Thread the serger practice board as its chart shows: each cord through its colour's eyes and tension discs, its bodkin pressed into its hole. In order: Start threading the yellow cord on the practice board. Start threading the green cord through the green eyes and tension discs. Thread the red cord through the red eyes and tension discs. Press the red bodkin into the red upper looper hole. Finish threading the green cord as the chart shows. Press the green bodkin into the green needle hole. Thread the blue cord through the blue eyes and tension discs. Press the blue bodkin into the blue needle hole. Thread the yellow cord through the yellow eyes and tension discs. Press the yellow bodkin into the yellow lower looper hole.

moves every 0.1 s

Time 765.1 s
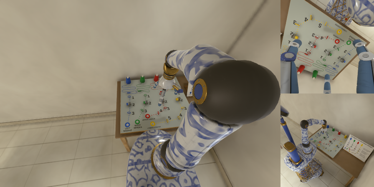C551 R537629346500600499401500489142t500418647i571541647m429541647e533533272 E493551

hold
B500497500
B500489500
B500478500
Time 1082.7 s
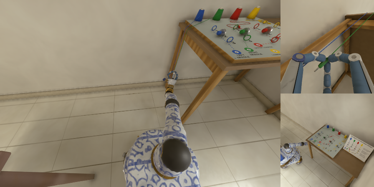C551 R585665449524444580575458449009t500487632i510506631m488507632e553649338 E493551

hold
hold
hold
hold
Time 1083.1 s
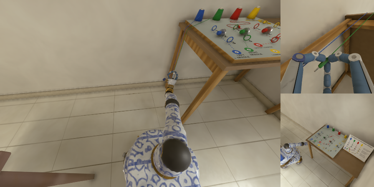C551 R585665449524444580575458449009t500487632i510506631m488507632e553649338 E493551

Ri497497497m502497498
hold
hold
hold
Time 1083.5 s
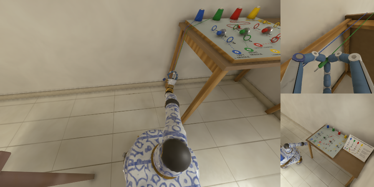C551 R585665449524444580575458449009t500487632i510505631m488506632e553649338 E493551

hold
hold
hold
hold
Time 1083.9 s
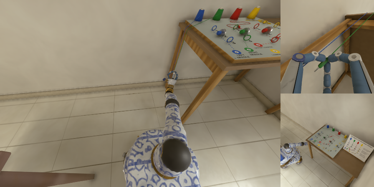C551 R585665449524444580575458449009t500487632i510505631m488506632e553649338 E493551

R498498494496500501500
R495496487491499503500
R492493481488499504500t500503498i496497496m502496498
R491492477485500504500i496497496m504496498
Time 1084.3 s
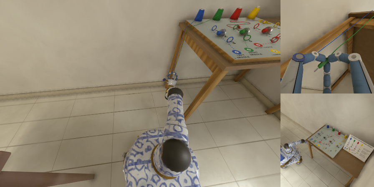C551 R583664443525458587577455456009t500487632i510505631m488506632e554627344 E493551

R490490475484500505500t500504498i495496495m505496497
R490489475484500505500
R490489476484500504500i495497496e492444494
R490489477484500504500
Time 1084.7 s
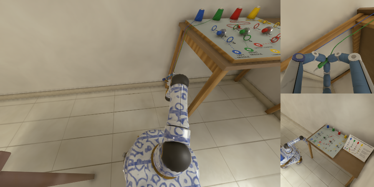C551 R578660432527482594580450467009t500487632i510504630m488506632e552600343 E493551

R490488478484500505500
R490488478484500505500
R489487478483500505500
R489487478483500505500
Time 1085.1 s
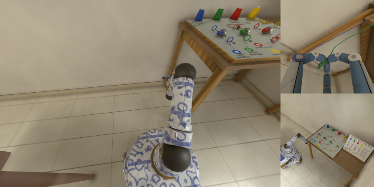C551 R574656422528507596584450479009t500487632i510504631m488506632e549578336 E493551

R488486479483500505500
R488485480483500505500
R488484480483500505500
R488484480483500505500
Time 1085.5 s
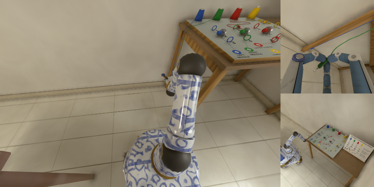C551 R569650413527532591588453491009t500487632i510504630m488506632e545559324 E493551

R489483480483500505500
R489482481483500505500
R489481482483500505500
R489482482483500505500
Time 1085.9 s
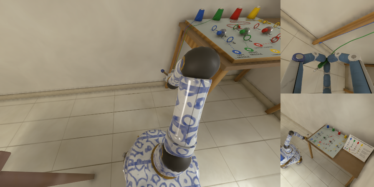C551 R564644404523555580591458502009t500487632i510504631m488506632e541546308 E493551

R490482482482500505500
R489481483482500505500
R489480484483500505500
R489480484483500505500
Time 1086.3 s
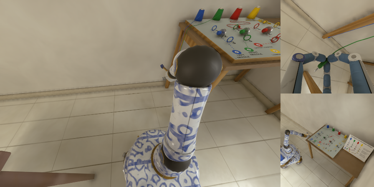C551 R559636396518575564594467511009t500487632i510504631m488506632e532539296 E493551

R490480486485500505500
R492482488486500504500
R496489492491500502500
hold
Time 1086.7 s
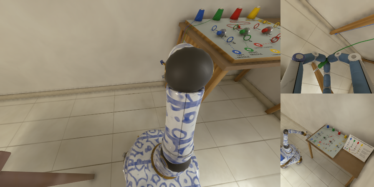C551 R556631391514585551595474516009t500487632i510504631m488506632e525538292 E493551

Rt500502499i497499498m502497498
R501499501499501500500
hold
R500500500
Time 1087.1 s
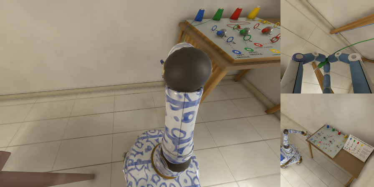C551 R556631391515585551595474516009t500487632i509505631m487506632e524538292 E493551

hold
hold
hold
hold
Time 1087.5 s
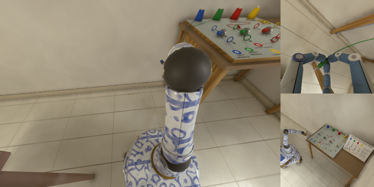C551 R556631391515585551595474516009t500487632i509505631m487506632e524538292 E493551

R500498500
R500495500e501495500
R500491500e501490500
R500488500e500487500
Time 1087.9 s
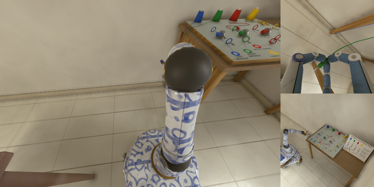C551 R556631391515585551595474516009t500487632i509505631m487506632e524539292 E493551

R500486500e500485500
R500482500e500482500
R500479500e500480500
R500477500e500479499
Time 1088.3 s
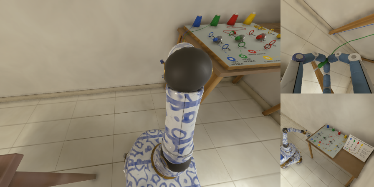C551 R556630391515585550595474516009t500487632i509505631m487506632e524539292 E493551

R500474500e500478497
R500475500e500478498
R500477500e500479499
R500479500e500480500
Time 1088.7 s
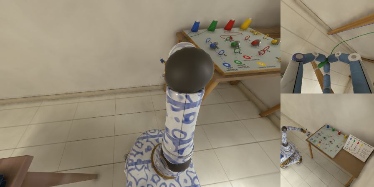C551 R556629391515585551595474516009t500487632i509505631m487506632e524539291 E493551

R500480500e500480500
R500482500e500480501
R500481500e500480501
R500479500e500480500
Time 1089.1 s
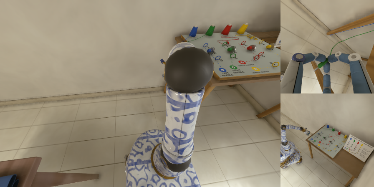C551 R556629391515585550595474516009t500487632i509505631m487506632e524539291 E493551

R500479500e500480500
R500480500e500480500
R500480500e500480500
R500479500i498498498m504497497e500480500
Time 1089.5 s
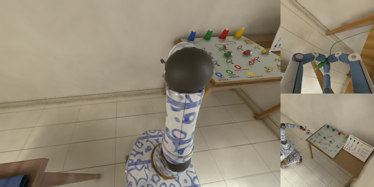C551 R556629391515585550595474516009t500487632i509505631m487506632e524539291 E493551

R500480500e500480500
R500481500e500480501
R500479500e500479500
R500478500e500479500
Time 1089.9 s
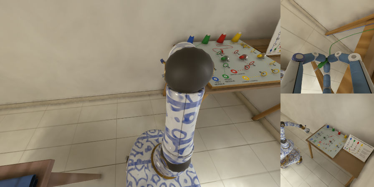C551 R556629391515585551595474516009t500487632i510504631m488506632e524539291 E493551

R500479500e500479500
R500479500e500479500
R500480500e500479500
R500479500e500479500
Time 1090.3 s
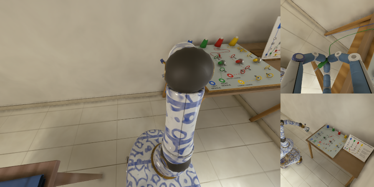C551 R556629391515585551595474516009t500487632i510504631m488506632e524539291 E493551

R500479500e500479500
R500478500e500479500
R500480500e500479500
R500480500e500480500
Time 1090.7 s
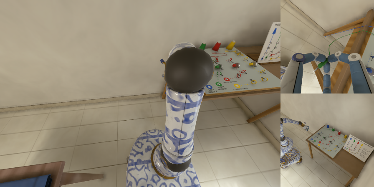C551 R556629391515585551595474516009t500487632i510504631m488506632e524539291 E493551

R501479500e500480500
R500479500e500480500
R500480500e500480500
R500480500e500480500
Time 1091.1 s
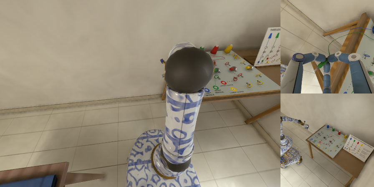C551 R556629391515585550595474516009t500487632i510504631m488506632e524539291 E493551

R500479500e500480500
R500481500e500480500
R500480500e500480500
R500479500e500480500
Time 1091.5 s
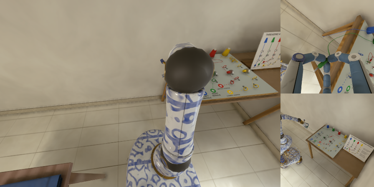C551 R556629391515585551595474516009t500487632i510504631m488506632e524539291 E493551

R500480500e500480500
R500481500e500480500
R500481500e500480501
R500483500e499480502
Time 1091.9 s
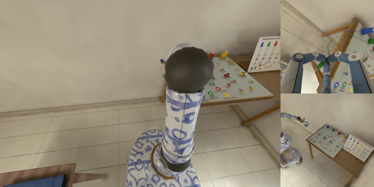C551 R556630391515585551595474516009t500487632i510504631m488506632e524539292 E493551

R501487500e499483503
R501491500e500488501
R500494500e501494500
Re500497499
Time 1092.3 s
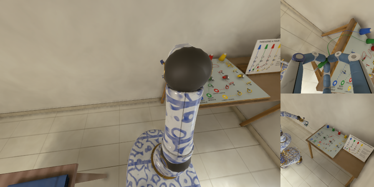C551 R556631391515585551595474516009t500487632i510504631m488506632e524538292 E493551

hold
hold
hold
hold
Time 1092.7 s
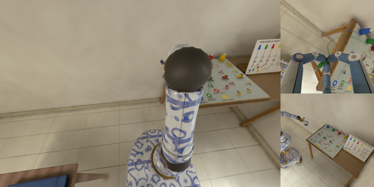C551 R556631391515585551595474516009t500487632i510504631m488506632e524538292 E493551

hold
hold
R499499499
R498499499 B500499500
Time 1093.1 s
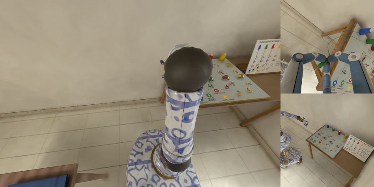C551 R556631391515585551595474516009t500487632i510504631m488506632e524538292 E493551

R498499500 B500498500
R498500500 B500497500
R497500499 B500496500
R496500499 B500496500
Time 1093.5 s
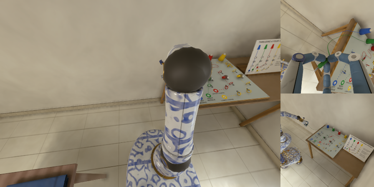C551 R555631391515585551595474516009t500487632i510504631m488506632e523538292 E493551

R496499500 B500496500
R494499500 B500495500
R494500499 B500494500
R494500499 B500493500
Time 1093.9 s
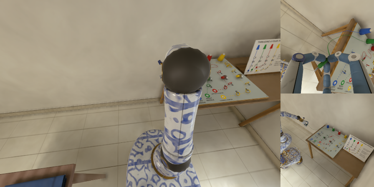C551 R552631391515585550595474516009t500487632i510504631m488506632e522538291 E493551

R493499499 B500493500
R493499499 B500492500
R492500499 B501492500
R491500499 B501491500
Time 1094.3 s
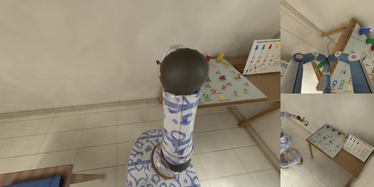C551 R549631390515585551595474516009t500487632i510504631m488506632e521538290 E493551

R490500499 B500490500
R491499498 B500490500
R490499498 B500490500
R488500499 B500489500
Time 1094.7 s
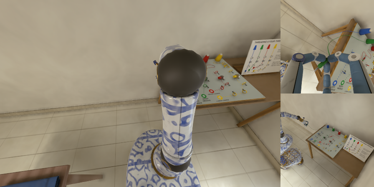C551 R545631390515585551595474516009t500487632i510504631m488506632e519537289 E493551

R489500498 B500488500
R488500498 B500488500
R487500498 B500488500
R487500498 B500487500
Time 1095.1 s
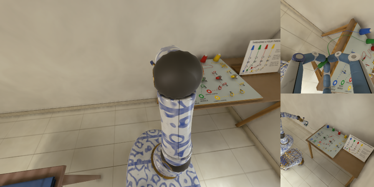C551 R539631389515585551595474516009t500487632i510504631m488506632e517537288 E493551

R487500499 B501486500
R487500499 B501486500
R486500498500499500500 B500486500
R485499497 B500486500
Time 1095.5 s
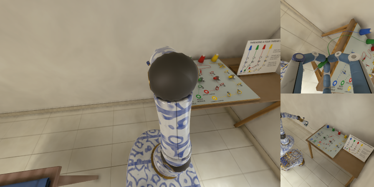C551 R533631388515585551595474516009t500487632i510504631m488506632e514538287 E493551

R485499498 B500485500
R485500499 B500485500
R485500498 B500484500
R484500497 B500484500
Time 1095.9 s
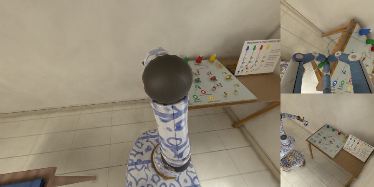C551 R526631387515585551595474517009t500487632i510504631m488506632e511538285 E493551

R484500498 B501484500
R483500498 B501484500
R483500498 B500483500
R484499497 B500483500
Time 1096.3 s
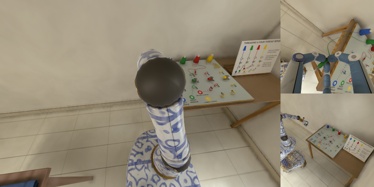C551 R519631387515585551595474516009t500487632i510504631m488506632e508538284 E493551

R484499497 B500483500
R483500498 B500483500
R483500497 B500483500
R482500497 B501483500
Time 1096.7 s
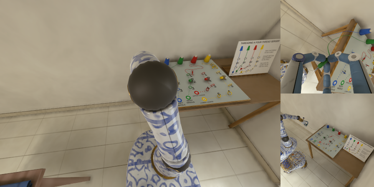C551 R512631385515585551595474516009t500487632i510504631m488506632e504539282 E493551

R482500498 B501483500
R483500498 B500482500
R483500497 B500482500
R484500497 B500482500
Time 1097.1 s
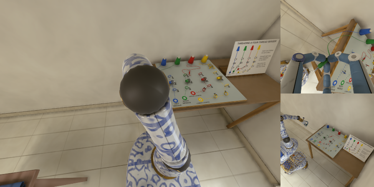C551 R504631384515585551595473516009t500487632i510504631m488506632e500540281 E493551

R482500498 B500483499
R483500498 B500483500
R483500498 B501483500
R483500497 B501482500
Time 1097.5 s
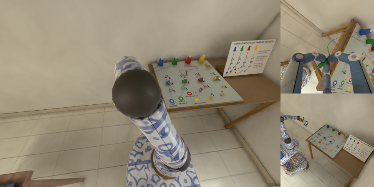C551 R497631384515585551595473516009t500487632i510504631m488506632e497542279 E493551

R483500497 B500483500
R483499497 B500483500
R483499498 B500483500
R484500498 B500483500
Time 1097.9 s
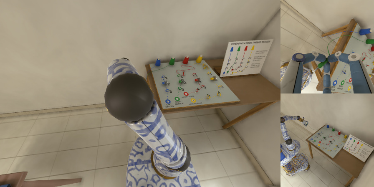C551 R489631383515585551595473516009t500487632i510504631m488506632e493543278 E493551

R484500497 B500484500
R484500498 B501484500
R485500498 B501484500
R485500498 B500484500
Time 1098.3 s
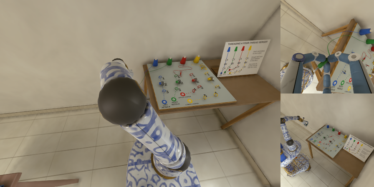C551 R482631382515585551595473516009t500487632i510504631m488506632e490545277 E493551

R485500497 B500485500
R485500498 B500485500
R485500499 B500485500
R487500498 B500486500
